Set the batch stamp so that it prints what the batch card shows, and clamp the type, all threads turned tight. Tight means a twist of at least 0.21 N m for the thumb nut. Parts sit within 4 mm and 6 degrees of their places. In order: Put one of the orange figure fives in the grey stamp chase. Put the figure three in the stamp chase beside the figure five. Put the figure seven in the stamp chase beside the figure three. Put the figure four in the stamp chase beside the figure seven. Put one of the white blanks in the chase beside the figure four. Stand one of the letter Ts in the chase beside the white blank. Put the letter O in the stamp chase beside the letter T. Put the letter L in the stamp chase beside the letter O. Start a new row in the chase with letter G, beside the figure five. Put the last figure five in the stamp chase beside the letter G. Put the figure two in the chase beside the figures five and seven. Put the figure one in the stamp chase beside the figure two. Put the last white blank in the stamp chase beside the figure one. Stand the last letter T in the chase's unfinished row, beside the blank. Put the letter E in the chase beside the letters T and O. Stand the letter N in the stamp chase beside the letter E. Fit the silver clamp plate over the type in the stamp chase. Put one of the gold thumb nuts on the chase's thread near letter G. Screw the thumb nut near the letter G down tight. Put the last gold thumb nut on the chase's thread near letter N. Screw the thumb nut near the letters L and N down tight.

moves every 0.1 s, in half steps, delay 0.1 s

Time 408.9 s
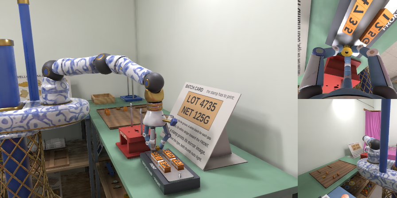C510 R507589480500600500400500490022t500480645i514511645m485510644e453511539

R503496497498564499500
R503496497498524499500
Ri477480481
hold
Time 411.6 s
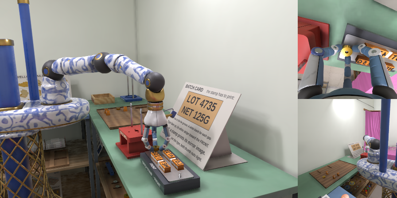C510 R508589480500600500531500405028t500477645i517513645m483512644e451509536

R500500500500392500500i500497501m495501502
R500500500502398501500t500497501i499497501m495501502
R500498500502436501500t500508497i491494495m509494496
R498498499500484500500t500518492i480488487m522487488
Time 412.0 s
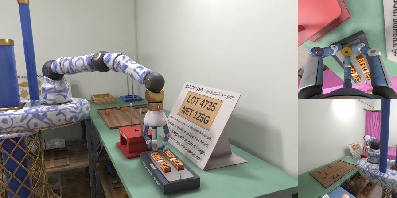C510 R508589480500600500585500447032t500474646i518510646m479513646e451508535

R497500501500542500500t500524488i472483480m529483481
R498498499500588500500t500519491i476485484m521487487
R500498500500606500500t500514494i481488488m515489491
R499498502498610499500t500517492i478486485m518487489
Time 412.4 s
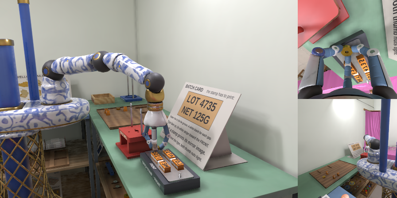C510 R507589480500600500563500422022t500479645i515510645m486510643e451509535

R499498502498610499500t500519490i476485483m521486486
R500498500498610499500t500521489i475484481m522485484
R502498501500610500500e504512508
R502498501499610497500
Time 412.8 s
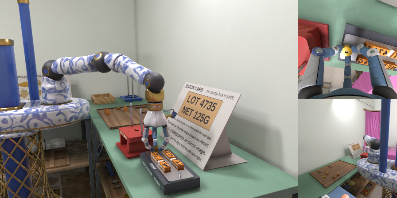C510 R507589480500600500496500400022t500479644i515510645m486510644e452509537

R502498501499608497500i476483482
R502496501498608499500
R504496499500608500500
R504498499498608499500
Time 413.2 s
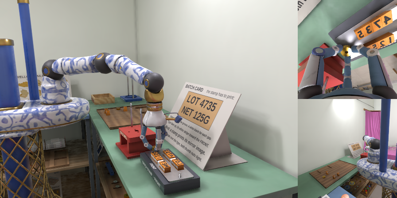C510 R507589480500600500418500443022t500479644i514510644m485510644e452511538

R503496499498610499500
R504496499498602499500
R503496497498564499500
R503496497t500519490i476481482m523483483
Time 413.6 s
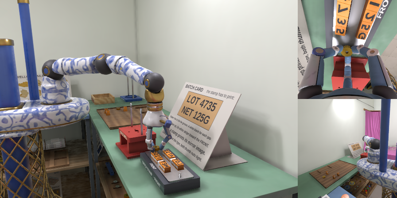C510 R507589481499600500400499508022t500480644i514511645m485510644e453511539

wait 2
Rt500510496i487490492m513491493
Rt500501500i499500500m501500500
Rt500499500i501500500m499500500
Rt500498500i501500500m499500500
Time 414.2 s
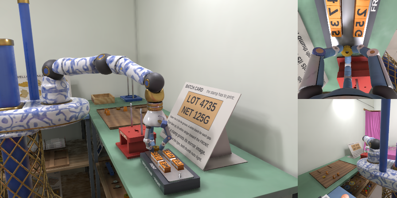C510 R507589480500600500402500519025t500480645i515513646m484512645e453511539

R501500498t500498500i501499499
R501500498500500500500
Rt500501500m501498499
hold
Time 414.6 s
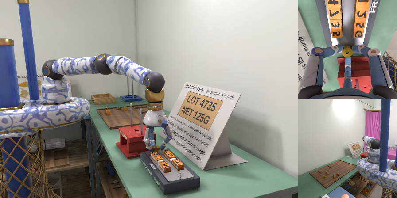C510 R507589480500600500402500519028t500478645i516513645m482513645e453511538

Rm502498498
hold
R500500500500476500500m503497498
R500500500500432500500e501502503
R500500500500402500500
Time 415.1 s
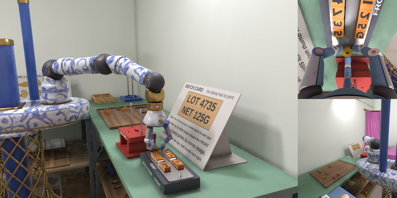C510 R507589480500600500400500505027t500479645i517513645m481512644e453511538

R500500500500392500500i500499500
R500498500502390501500m505499499
R499500497502390501500t500500499
R499500497500390500500
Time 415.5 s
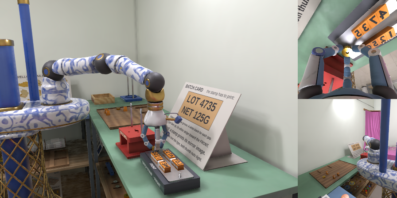C510 R508589480500600500435500424027t500478645i517512645m481510644e452510537

R501500498500390500500m506501498
R500500500500390500500m506501498
R500500500500392500500t500502500
R500500500499392502500m504500499e499500497
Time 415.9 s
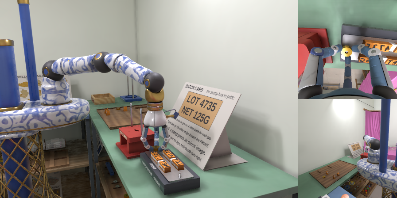C510 R507589480500600500501500400027t500477644i517512645m484512644e452509537

R500500500501392503500
R500500500502392501500t500504499i493493497m506495498
R500500500500390500500t500513494i481487489m515488491
R500500500500414500500t500521489i473483481m523483484
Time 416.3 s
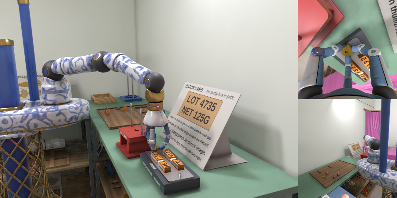C510 R508589480500600500573500432025t500478645i516511645m485511644e451508536

R498500499500460500500i474484482
R498498499500514500500i476485483m522485485
R498498499500568500500
R498498499500600500500
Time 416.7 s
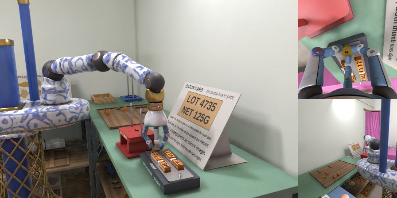C510 R508589480500600500577500437022t500479644i515510644m487511643e451508535

R498498499500610500500e506510508
R499498502500610500500m520483486
R499498502498610499500
R499498502498610499500
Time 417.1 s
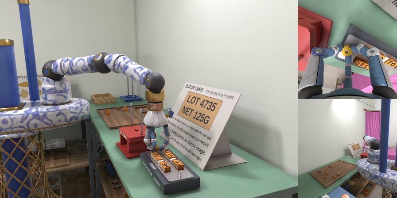C510 R507589480500600500506500400022t500479644i515510644m487511644e452510537

R500498500498610499500
R502498501499608497500
R502498501499608497500
R504498501500610500500m521483484
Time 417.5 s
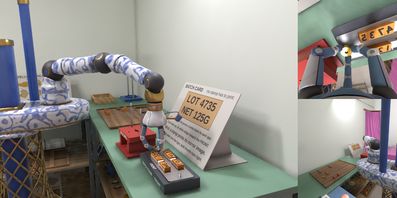C510 R507589480500600500432500427022t500479644i514510644m486511644e452510538

R504498501500610500500
R504498499498608499500
R504498499498608499500
R504498499498584499500e503506510
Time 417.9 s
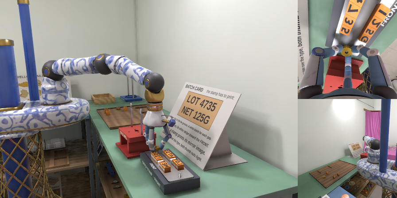C510 R507589480499600500400499490022t500479644i514510644m486511644e452511538

R505498498499542497500m521481483
hold
hold
Rt500515493i482488488m518486488
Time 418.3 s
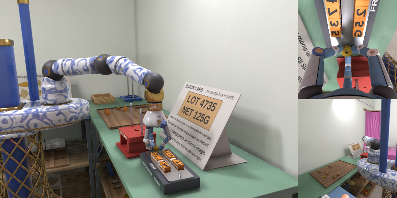C510 R507589480500600500402500519023t500480644i514512645m485512644e453512539

Rt500505498i494495497m506495497
Rt500499500i501500500m500500501
Rt500498500i501500500m499500500
Rt500498500
Ri500499499
Rt500501500m501498499
hold
R500500500500492500500i500498499m501497499
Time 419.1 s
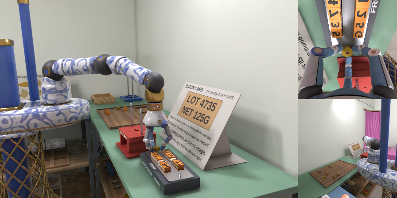C510 R507589480500600500402500519028t500478644i516513645m483514645e453512539

R500500500500454500500
R502500501500412500500m502497499
R500500500499394502500i499498500
R499500497499392502500
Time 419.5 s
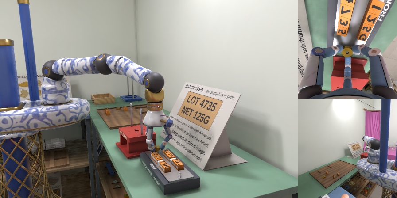C510 R508589480500600500403500475027t500479644i517512644m481511645e453511538

R501500498500392500500m505500498
R501500498502390501500
R500500500502390501500m506500498e497500497
R500500500500390500500i498500499m507501498
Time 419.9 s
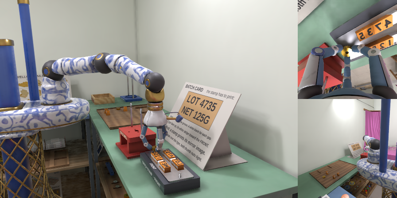C510 R507589480500600500452500412027t500478644i516511645m481511644e452510537

R500500500500392500500t500502499
R500498500502392501500
R500500500502390501500i499499500
R500500500500390500500t500500501i500497500m501497500
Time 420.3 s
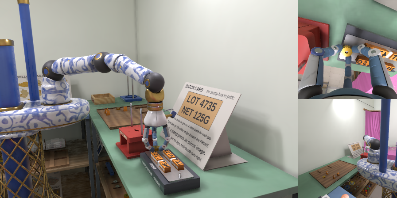C510 R508589480500600500521500402026t500478644i515512644m484513644e451509537

R500498500500390500500t500509497i488490494m510491495
R500500500499398502500t500519491i478485485m520485487
R500500500499438502500t500522489i475483482m523485484e501504503
R498498499500486500500
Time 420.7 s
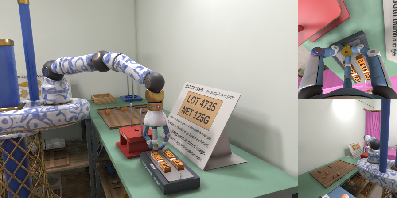C510 R508589480500600499585500447023t500478645i514511644m486510644e451508535

R498498499500542500500i477484483
R498498499500586500500t500519491i479486486m519487488
R497498501500606500500t500520490i477485485m519485487
R497498501501610498500t500521489i476485483m520484485
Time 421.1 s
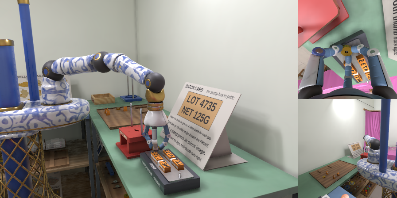C510 R508589480500600500571500429022t500479645i514510644m487511643e451509536

R500500500499612497500
R500498500498612499500
R502498501500610500500
R502498501500608500500
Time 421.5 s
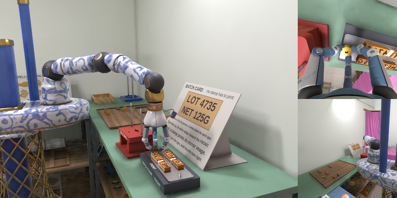C510 R507589480500600500496500400021t500479645i514510644m487511643e452509537

R502498501498608499500
R502498501498610499500
R504498501498610499500
R504498499498608499500e504508508
